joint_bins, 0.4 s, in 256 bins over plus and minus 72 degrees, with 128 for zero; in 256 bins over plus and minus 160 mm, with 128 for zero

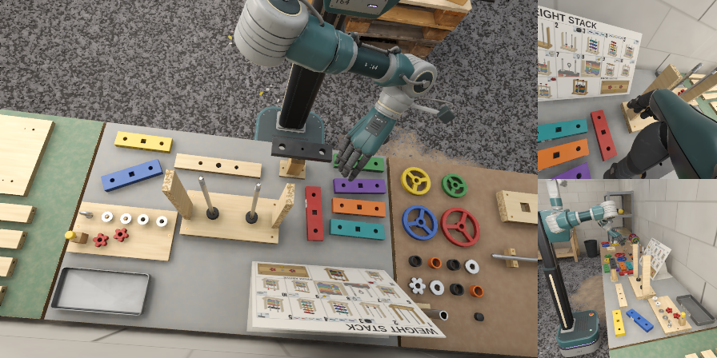R joints 101 8 -108 112 63 -96 147, 476 77 288, 13 13 -98, 78 -62 2, 96, tips 15 -12 123, 21 103 125, 4 103 125, -13 99 123, -29 100 105. Torso joints 761. Base. Camera 791 -202 933, -35 7 -93, -8 99 10

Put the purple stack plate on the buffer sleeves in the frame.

127 127 127 128 127 129 127 242 127 135 129 128 123 129 128 125 128 128 127 127 129 123 130 128 128 128 128
